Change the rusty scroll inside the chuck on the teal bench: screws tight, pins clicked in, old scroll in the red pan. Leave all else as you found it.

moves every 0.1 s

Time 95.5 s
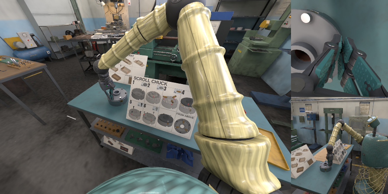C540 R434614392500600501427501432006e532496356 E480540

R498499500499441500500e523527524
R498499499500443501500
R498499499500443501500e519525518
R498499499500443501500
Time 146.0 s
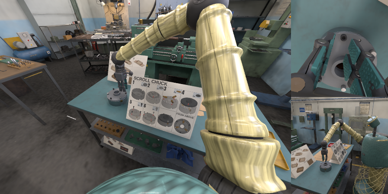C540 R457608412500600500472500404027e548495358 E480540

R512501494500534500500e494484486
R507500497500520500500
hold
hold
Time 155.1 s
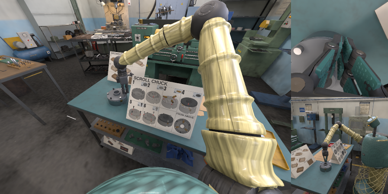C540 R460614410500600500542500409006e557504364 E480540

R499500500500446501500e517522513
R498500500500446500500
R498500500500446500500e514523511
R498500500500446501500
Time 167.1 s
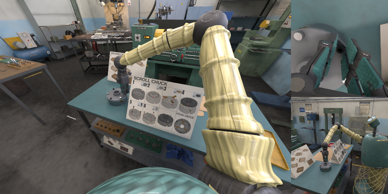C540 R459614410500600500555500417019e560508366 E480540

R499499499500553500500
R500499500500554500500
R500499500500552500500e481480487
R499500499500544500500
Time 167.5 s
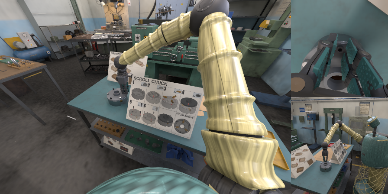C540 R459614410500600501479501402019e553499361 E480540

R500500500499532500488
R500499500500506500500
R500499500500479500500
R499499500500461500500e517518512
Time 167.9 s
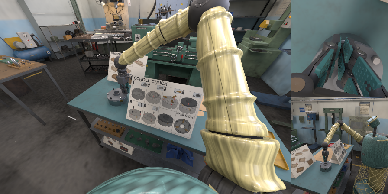C540 R459614410500600500467500406008e551497360 E480540

R499499500500451500500
R499499500500447500500
R499499500500446500500e519523514
R499499501500445501500
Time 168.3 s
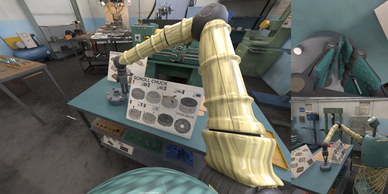C540 R460614410501600500541500409007e559506365 E480540

R499500501500445501500
R499500501501445501500e515521511
R498500500500446501500
R499500500500446501500e512521510
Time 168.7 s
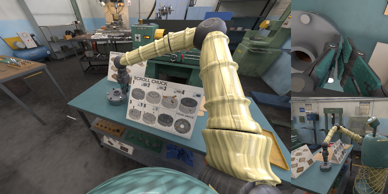C540 R460614410500600500594500466006e565515370 E480540

R499500500500446501500
R499500500500446500500e510519508
R499500500500448500500
R499500500500455501500
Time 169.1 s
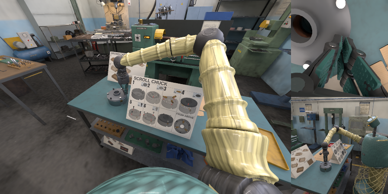C540 R460614410501600500594499535005e568522373 E480540

R499500500500467501513e506512504
R499500500500493500500
R499500500500520500500
R499499500500539500500e496489496
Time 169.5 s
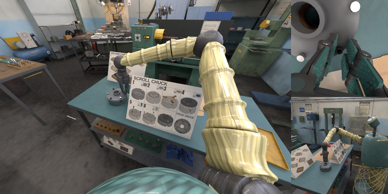C540 R459614410500600500580500560019e569523373 E480540

R499499499500549500500
R500500500500553500500e493484493
R500499500500553500500
R500499499500553500500e491483492
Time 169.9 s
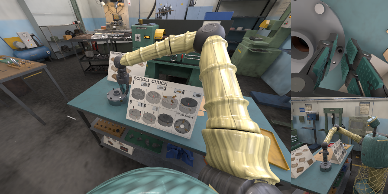C540 R459614410500600500600500492019e566517371 E480540

R499499500500554500500
R500500500500554500500e489481491
R500500500500554500500
R500499499500553500500e486480489
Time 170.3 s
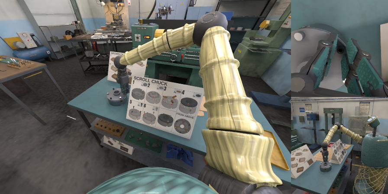C540 R459614410500600500555500417019e561508367 E480540

R500499499500553500500
R500499500500553500500e483480488
R500499500500552500500
R500500500500545500500
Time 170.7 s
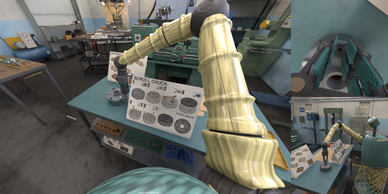C540 R459614410499600500480500402019e554500361 E480540

R500500500500534499500e486487491
R500500499500519499500
hold
hold
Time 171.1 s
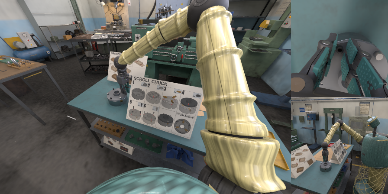C540 R460614410500600501449501414019e550496358 E480540

R499499500
R499499500500497500488
R499500500500487500500
R500500499500473500500
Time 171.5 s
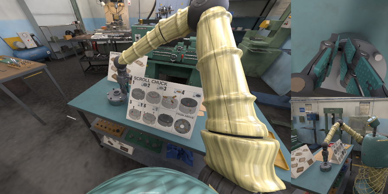C540 R459614410500600501456501410009e551497359 E480540

R500500500500460500500
R499500500500451500500e521522514
R499500500500447501500
R499500500500446501497
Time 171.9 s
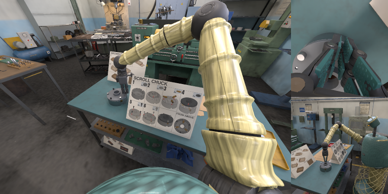C540 R459614410501600501513501401008e558504364 E480540

R499500500500446500500e517523513
R499500500500446500500
R499500500500446501500
R499499500500446501500e513521510
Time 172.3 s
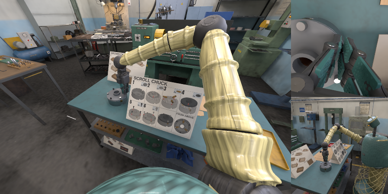C540 R459614410500600501586500449007e564513369 E480540

R499499500500447500500
R499499501500446500500e510519508
R499499501500447501500
R499499501500448501500e509518507
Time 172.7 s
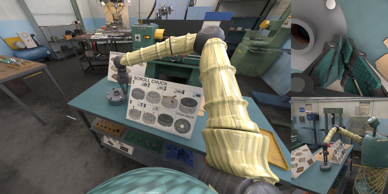C540 R460614410500600500597500525007e568521372 E480540

R499499501500455501500
R499499501500468500512
R498499501501494500500e501503501
R499500500501520500500
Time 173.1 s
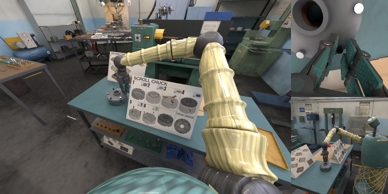C540 R459614410500600500577500564019e570525374 E480540

R500501499500539500500
R500499499500550501500e494485494
R500499500500553500500
R500500500500554500500e492484493
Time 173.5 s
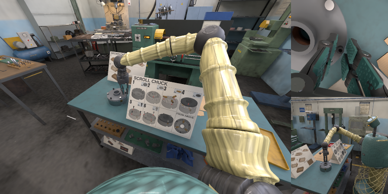C540 R459614410500600501599500512019e567519372 E480540

R499500500500553500500
R499499499500553500500
R500499500500554500500e489481491
R500499499500553500500
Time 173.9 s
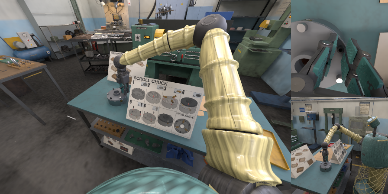C540 R459614410500600501577500437019e562511368 E480540

R501500500500553500500
R500500500500554500500e485480489
R499499500500553500500
R500499500500552500500
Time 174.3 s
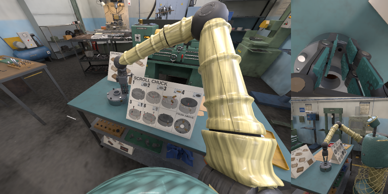C540 R459614410500600500508500400019e556502363 E480540

R500499500500544500500e485483488
R500499499500532500488
R500500500500506500500
R500500500500480500500
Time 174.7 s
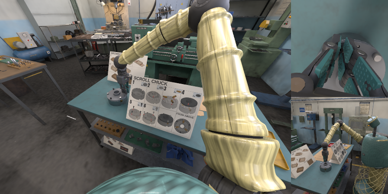C540 R459614410500600500457500410008e551497360 E480540

R499500500500461500500e517517512
R499499500500450500500
R499499500500447500500
R499499500500445501500e518523513
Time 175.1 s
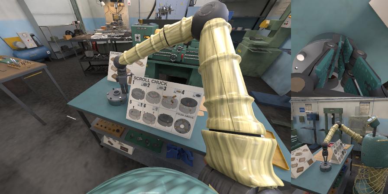C540 R459614410501600500522500402007e558504364 E480540

R499499501500446501500
R499499501500446501500e516523512
R498499501501446501500
R498500501501446501500e513521510
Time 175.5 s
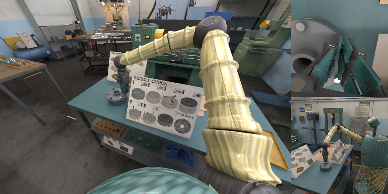C540 R460614410500600500585500447007e564513369 E480540

R498500501500445500500
R499499500500446500500e511519508
R499499500500446501500
R499499500500447501500e509518507
